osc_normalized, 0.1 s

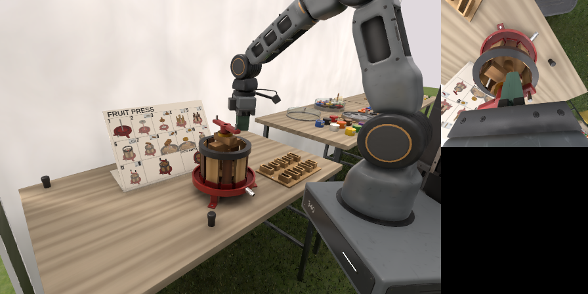R 320 -314 254, 0 0 -100, -5 100 0, 0. Base. Camera 466 446 500, -9 -92 -38, -100 9 3

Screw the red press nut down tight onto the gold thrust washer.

[0.005, 0.005, -0.001, 0.000, 0.000, 0.000, 1.00, 0.000, 0.000, 0.000]
